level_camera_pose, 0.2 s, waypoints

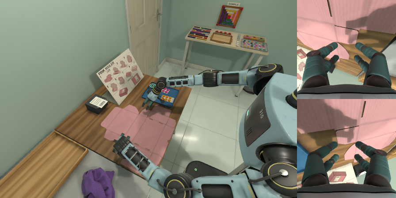R -9 817 711, -45 88 -14, -41 -35 -84, 41, tips 19 -28 131, 19 29 131, -19 29 131, -19 -29 131. L -161 816 403, -21 86 46, -42 35 -84, 40, tips 19 28 131, 19 -28 131, -19 -28 131, -19 28 131. Base. Camera 1636, 0 72 69, 100 0 0
R498704428455588486459465416041t500500500i500500500m500500500r500500500 L460704351479586546458535416040t500500500i500500500m500500500r500500500 B500500500

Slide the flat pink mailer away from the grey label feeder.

R499711427454588487459466415041 L461711350477586546458534416040i500499500m500499500r500501499
